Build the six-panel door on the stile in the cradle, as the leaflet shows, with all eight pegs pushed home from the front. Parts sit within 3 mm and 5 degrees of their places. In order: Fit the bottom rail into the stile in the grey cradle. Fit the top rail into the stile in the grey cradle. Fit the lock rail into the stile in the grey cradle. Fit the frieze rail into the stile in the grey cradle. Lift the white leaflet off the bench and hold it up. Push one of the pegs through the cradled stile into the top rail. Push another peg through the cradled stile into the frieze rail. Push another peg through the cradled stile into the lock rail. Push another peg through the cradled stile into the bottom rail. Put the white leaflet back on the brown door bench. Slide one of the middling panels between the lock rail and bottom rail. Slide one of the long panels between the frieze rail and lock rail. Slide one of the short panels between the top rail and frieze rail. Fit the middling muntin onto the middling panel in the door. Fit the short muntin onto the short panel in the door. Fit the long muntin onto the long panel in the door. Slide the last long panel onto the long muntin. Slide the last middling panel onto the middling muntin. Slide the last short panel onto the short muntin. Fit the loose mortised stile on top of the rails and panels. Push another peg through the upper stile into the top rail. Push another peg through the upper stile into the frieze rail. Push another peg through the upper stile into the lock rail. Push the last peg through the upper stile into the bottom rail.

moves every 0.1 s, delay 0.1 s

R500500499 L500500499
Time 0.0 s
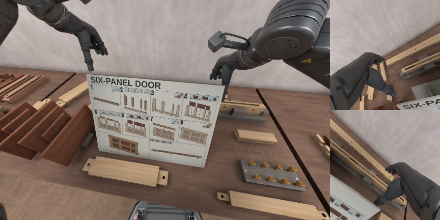C550 R546560328500600500502500600096t515488623i521606624m504606625r487607622l472604602e615540277 L439544345500600500498500400096t515512623i521394624m504394625r487393622l472396602e386537278 E502540

R500498499 L500498499
R500494498e499496499 L500493498e502499501
R500487498501500500500e499490497 L500487497501500500500e504495501
R500481498e498484495 L500481497e505490500
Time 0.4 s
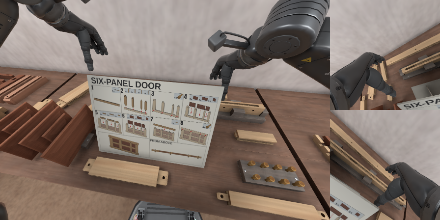C549 R546560328500600500502500600096t515488623i521606624m504606625r487607622l472604602e615541277 L439544346500600500498500400096t515512623i521394624m504394625r487393622l472396602e386538279 E502540

R500478498e498479494 L500478498e506485499
R500475498e497476494 L501474498e507480499
R500471499e497474495 L500471499e508478499
R500472499e497474495 L500472499e507478499
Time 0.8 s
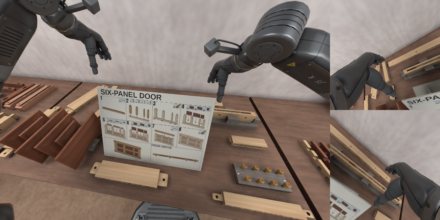C546 R546561334500600500502500600096t515488623i521606624m504606625r487607622l472604602e614544281 L439545351500600500498500400096t515512623i521394624m504394625r487393622l472396602e389544285 E502540

R500477499e498476495 L500477500e505480498
R500483499e499481495 L500482499e504483498
R500480500e498479496 L500480499e504482498
R500480500e499479496 L500480499e504481497
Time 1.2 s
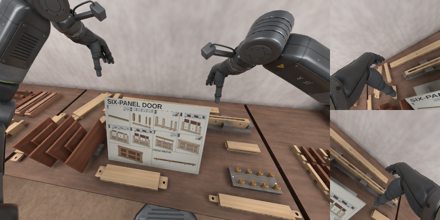C544 R546561338500600500502500600096t515488623i521606624m504606625r487607622l472604602e613543284 L439545356500600500498500400096t515512623i521394624m504394625r487393622l472396602e391544289 E502540

R500479499e499478496 L500479499e504481498
R500481499e499479496 L501481500e503482498
R500484499e499482497 L500484500e503484498
R500482500e499481497 L500482500e503483498
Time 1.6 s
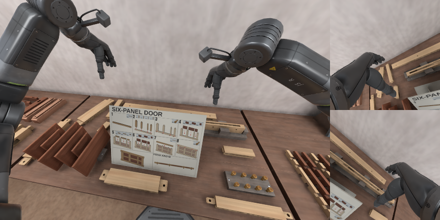C542 R546562343500600501502499600096t515488623i521606624m504606625r487607622l472604602e612545286 L439546360500600500498500400096t515512623i521394624m504394625r487393622l472396602e393547293 E502540

R500478500e499477497 L500478500e504480499
R500478500e499477497 L500479499e504481499
R500479499e499478498 L500480499e504482500
R500479500e499478498 L500479500e504481500
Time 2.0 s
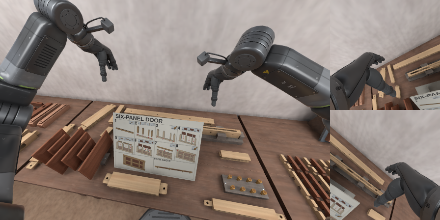C541 R546564346500600500502500600096t515488623i521606624m504606625r487607622l472604602e612546288 L439548363500600500498500400096t515512623i521394624m504394625r487393622l472396602e395550296 E502540

R500479500e499477498 L500479500e504480500
R500478499e500476498 L500478500e505481501
R500478499e499477499 L500478500e505481502
R501482499499500500500e500480499 L501482499e504484501
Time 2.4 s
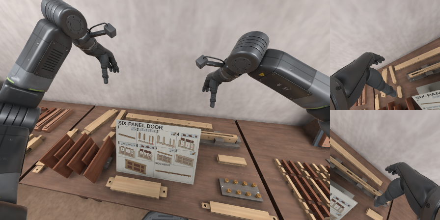C540 R546565348500600501502499600096t515488623i521606624m504606625r487607622l472604602e611547289 L439549365500600500498500400096t515512623i521394624m504394625r487393622l472396602e396552298 E502540

R501488500e501485499 L500487499e503489501
R500493500e499491500 L500493499e505495501
R500498499 Le503501502
L500500499499500500500
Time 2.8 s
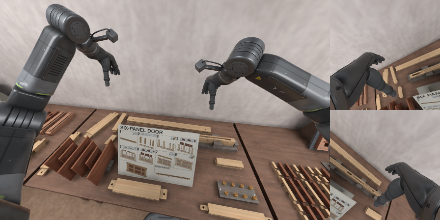C540 R546568349500600500502500600096t515488623i521606624m504606625r487607622l472604602e611548290 L439552366500600500498500400096t515512623i521394624m504394625r487393622l472396602e397555299 E502540

hold
hold
hold
E499505
E497524
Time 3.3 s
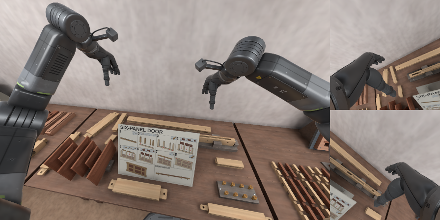C540 R546567349500600500502500600096t515488623i521606624m504606625r487607622l472604602e611548290 L439551366500600499498499400096t515512623i521394624m504394625r487393622l472396602e398555299 E502540

E495547
E493561
E494552
hold
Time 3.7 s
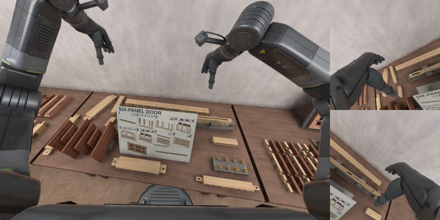C550 R544563352500600500500500600096t515488623i521606624m504606625r487607622l472604602e610544294 L436547367500600499500499400096t515512623i521394624m504394625r487393622l472396602e397550299 E500550

hold
hold
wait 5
R499501498500500501500
R497502496499500503500
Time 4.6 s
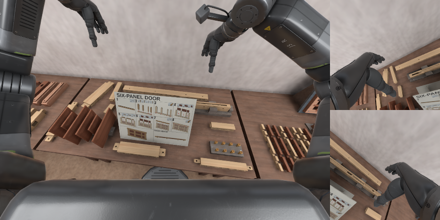C555 R543561354500600500499500600096t515488623i521606624m504606625r487607622l472604602e609542297 L435545368500600499501499400096t515512623i521394624m504394625r487393622l472396602e396549300 E500555

R495503494497501506500e502500498
R493504493496501508500e504498496
R492504491495502510500e505498495
R490505489493502513500e505501495
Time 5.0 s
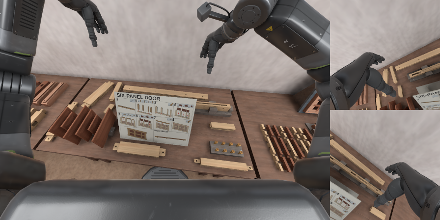C555 R540562352493600496500504600096t515488623i521606624m504606625r487607622l472604602e610542296 L435545368500600499501499400096t515512623i521394624m504394625r487393622l472396602e396549300 E500555

R489505487491503515500e508503493
R486504484490504518500e507502493
R484502482488506520500e509500491
R484500480486507522500e509500490
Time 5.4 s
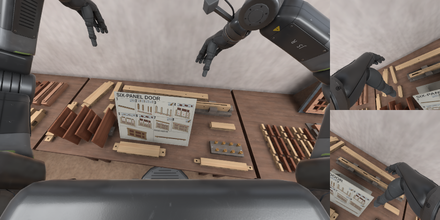C555 R535564346472595485502516599096t515488623i521606624m504606625r487607622l472604602e613542293 L435545368500600499501499400096t515512623i521394624m504394625r487393622l472396602e396548300 E500555

R483496479484508523500e510500489
R483493478481510526500e511503488
R483488479479511527500e511501487
R484484480476513529500e511501486
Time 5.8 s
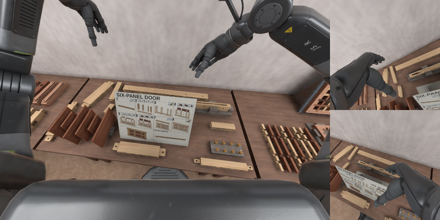C555 R527562338442576471504539592096t515488623i521606624m504606625r487607622l472604602e617543289 L435545368500600499501499400096t515512623i521394624m504394625r487393622l472396602e396549300 E500555

R485479481473514530500e512504485
R488473484471516531500e512503484
R492470488468517531500e512502483
R497466493465518532500e512503482
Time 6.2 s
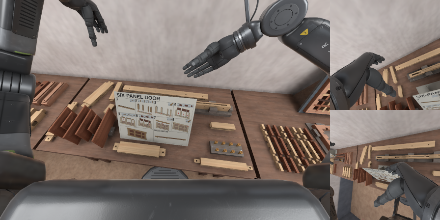C555 R519551330412532465498571571096t515488623i521606624m504606625r487607622l472604602e622544283 L435545368500600500501499400096t515512623i521394624m504394625r487393622l472396602e396549300 E500555

R502463498462519533500e512502480
R508462504459519533500e512504480
R515463510457519534500e511503479
R522465517455519535500e511501478
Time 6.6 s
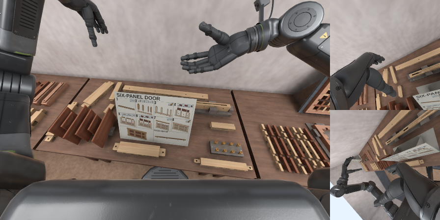C555 R519534330404475490473592528096t515488623i521606624m504606625r487607622l472604602e627544275 L435545368500600499501499400096t515512623i521394624m504394625r487393622l472396602e396549300 E500555

R529471523453519535500e510504479
R535475527452519537500e509504478
R540481530451519538500e509503478 L500501499
R544487533450519540500e508503480
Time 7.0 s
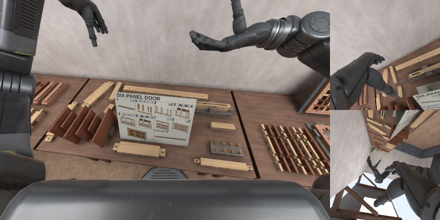C555 R531520342431443544432571484096t515488623i521606624m504606625r487607622l472604602e632546266 L435545368500600499501499400096t515512623i521394624m504394625r487393622l472396602e396549300 E500555

R546493534451519542500e504501485
R545499533454519542500
R539502530458519539500
R530505525463519535500
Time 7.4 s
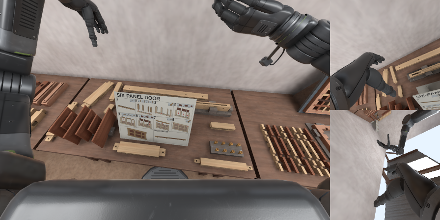C555 R552517358478466592402506479096t515488623i521606624m504606625r487607622l472604602e634546260 L435545368500600499501499400096t515512623i521394624m504394625r487393622l472396602e396549300 E500555

R522505519468518530500
R515506513472516526500
R511506508475515522500
R509509503476515520500e495499514
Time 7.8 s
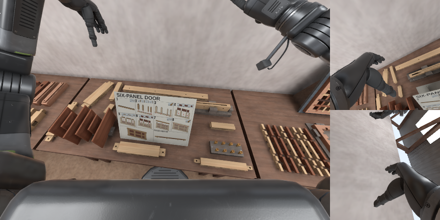C555 R563521367508512599409460512096t515488623i521606624m504606625r487607622l472604602e633545262 L435545368500600499501499400096t515512623i521394624m504394625r487393622l472396602e396549300 E500555

R508511499476515519500e494500515
R508515495476514519500
R508517491476514518500
R509519486476514518500
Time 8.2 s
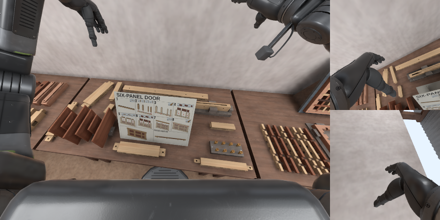C555 R567527367519548586428447546096t515488623i521606624m504606625r487607622l472604602e631544267 L435545368500600499501499400096t515512623i521394624m504394625r487393622l472396602e396548300 E500555

R510520482476514517500
R511521478476514516500e499499502
R511520476477514515500e499501502
R510520474478514514500
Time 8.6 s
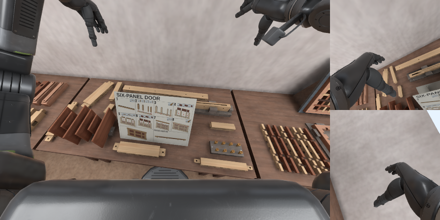C555 R572536359518578560453453575096t515488623i521606624m504606625r487607622l472604602e630543269 L435545368500600499501499400096t515512623i521394624m504394625r487393622l472396602e396548300 E500555

R510519472478514513500
R509515472480513511500
R509514473482512510500
R508512475484511508500
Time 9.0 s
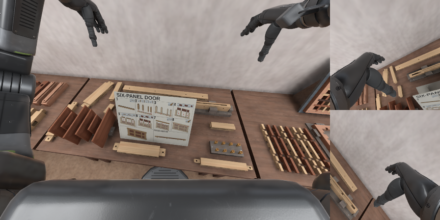C555 R575544348510595530477473593096t515488623i521606624m504606625r487607622l472604602e631543268 L435545368500600499501499400096t515512623i521394624m504394625r487393622l472396602e396549300 E500555

R506510476486510507500
R505507479488508505500
R504506482490507504500
R503504486492505503500
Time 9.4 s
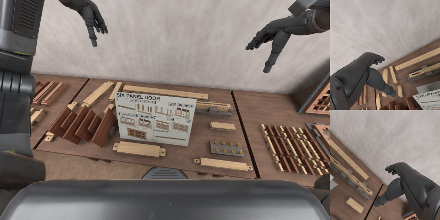C555 R578548338503599511491489599096t515488623i521606624m504606625r487607622l472604602e632542265 L435545368500600499501499400096t515512623i521394624m504394625r487393622l472396602e396549300 E500555

R502503490494504502500
R501502494
R500502497498501500500
R500501499
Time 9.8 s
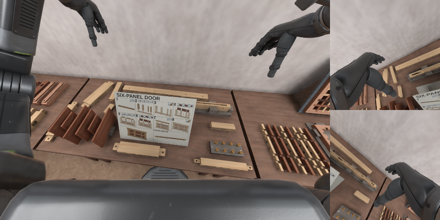C555 R579550333500600501499499600096t515488623i521606624m504606625r487607622l472604602e632542265 L435545368500600499501499400096t515512623i521394624m504394625r487393622l472396602e396549300 E500555

hold
hold
hold
B501502500
B506510499
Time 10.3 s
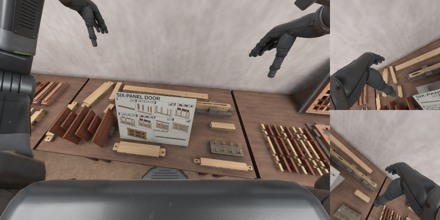C555 R579550332500600500499500600096t515488623i521606624m504606625r487607622l472604602e632542265 L435545368500600499501499400096t515512623i521394624m504394625r487393622l472396602e396549300 E500555

B513522499
B519534498
B525544497
B529551497
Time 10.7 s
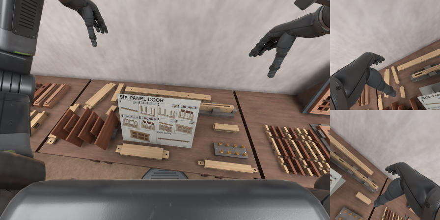C554 R579550333500600500499500600096t515488623i521606624m504606625r487607622l472604602e630542266 L435544368500600500501500400096t515512623i521394624m504394625r487393622l472396602e394549300 E500555

B531555497
B531554497
B530551496
B526545497
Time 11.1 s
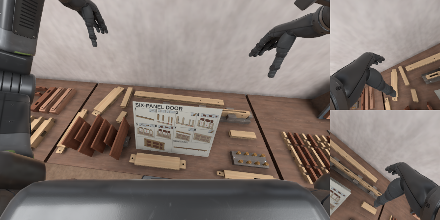C555 R579550332500600500499500600096t515488623i521606624m504606625r487607622l472604602e632542265 L435545368500600499501499400096t515512623i521394624m504394625r487393622l472396602e396549300 E500555

B521537497
B515526498
B508515499
hold
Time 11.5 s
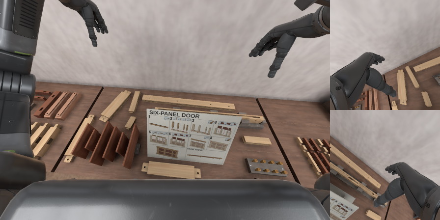C555 R579550332501600499499501600096t515488623i521606624m504606625r487607622l472604602e633542264 L435545368500600499501499400096t515512623i521394624m504394625r487393622l472396602e397548299 E500555

hold
hold
hold
hold
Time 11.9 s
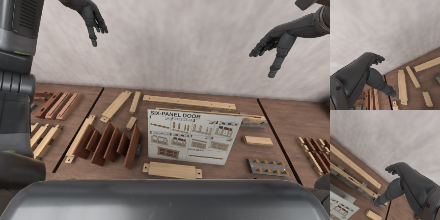C555 R579550332500600500499500600096t515488623i521606624m504606625r487607622l472604602e632542265 L435545368500600500501500400096t515512623i521394624m504394625r487393622l472396602e396549300 E500555

hold
hold
hold
L494521501500495500500t500498501i500502501m500503500r500503500l500502501
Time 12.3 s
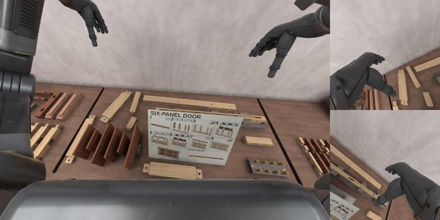C555 R579550332500600500499500600096t515488623i521606624m504606625r487607622l472604602e632542265 L435545368500600499501499400096t515512623i521394624m504394625r487393622l472396602e396549300 E500555

L488542503499490500500t500496501i500505501m500505500r500505500l500503502
L485555505499486499500t500496501m500505500r500505500
L485553505499484499500t500496501m500501500r500503500l500503501
L486553505499483500500t500492502i500503501m500501500l500502501
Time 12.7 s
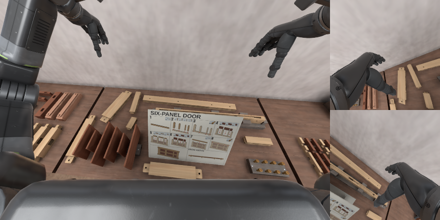C555 R579550332500600500499500600096t515488623i521606624m504606625r487607622l472604602e632542265 L432556369500600499510499401096t515509624i521399625m504398625r488397622l472398604e393556297 E500555

L486553505499482500500t500499500i500501500m500502500r500501500
L486552505499481500500m500502500l500501501
L486550505499481500500m500501500l501500500e499518494
L486549505499481500500
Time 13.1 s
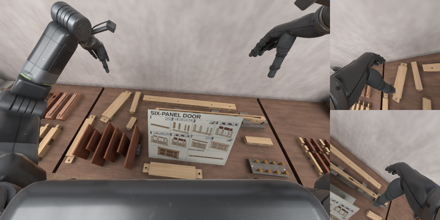C555 R579550332500600500499500600096t515488623i521606624m504606625r487607622l472604602e632542265 L426577371502600497534497406089t515504625i521401626m504400625r488399622l472400605e391566294 E500555

L486547504500481500500
L486545503500481501500l499499500
L486546503500481501500
L486546503500481501500
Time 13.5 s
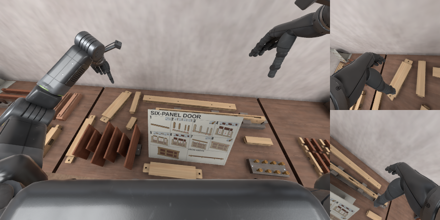C555 R579550332500600500499500600096t515488623i521606624m504606625r487607622l472604602e632542265 L421596373503600497558496419091t515506624i521401625m504400625r488400622l473401605e392574292 E500555

L486546502500481501500
L486545501501481502500
L486546500501481502500e510515499
L487549499502482502500e511516499
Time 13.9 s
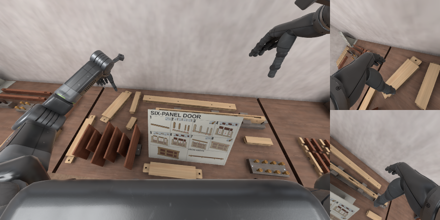C555 R579550332500600500499500600096t515488623i521606624m504606625r487607622l472604602e632542265 L414617374502600497580497440091t515507624i521400625m504400625r488400622l472400605e396581291 E500555

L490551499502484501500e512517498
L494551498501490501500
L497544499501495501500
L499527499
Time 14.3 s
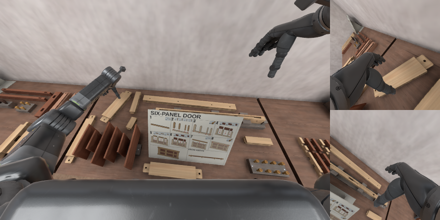C555 R579550332500600500499500600096t515488623i521606624m504606625r487607622l472604602e632542265 L410638374500600499591500459091t515507624i521400625m504400625r488400622l472400605e401588291 E500555

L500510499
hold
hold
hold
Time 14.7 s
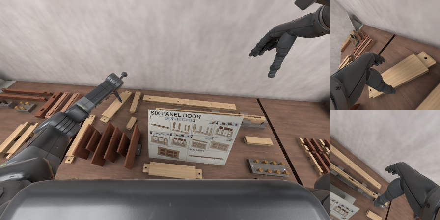C555 R579550332500600500499500600096t515488623i521606624m504606625r487607622l472604602e632542265 L410645374500600500592500460091t515507624i521400625m504400625r488400622l472400605e403591290 E500555

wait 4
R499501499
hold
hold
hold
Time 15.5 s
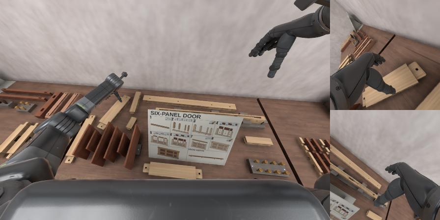C555 R579550332500600500499500600096t515488623i521606624m504606625r487607622l472604602e632542265 L410644374500600500592500460091t515507624i521400625m504400625r488400622l472400605e403591290 E500555

L498492486499499499500
L498485473
L498484467
L500491472501501500500
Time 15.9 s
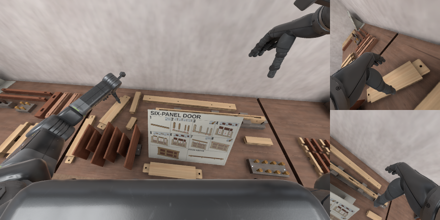C555 R579550332500600500499500600096t515488623i521606624m504606625r487607622l472604602e632542265 L410640367500600499592500461091t515507624i521400625m504400625r488400622l472400605e399591287 E500555

L500507483
L500521493
L500519499
Le501500501
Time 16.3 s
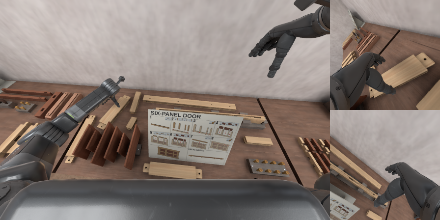C555 R579550332500600500499500600096t515488623i521606624m504606625r487607622l472604602e632542265 L410644361500600500592500460091t515507624i521400625m504400625r488400622l472400605e394593282 E500555

L500501500
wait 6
L500501499
hold
hold
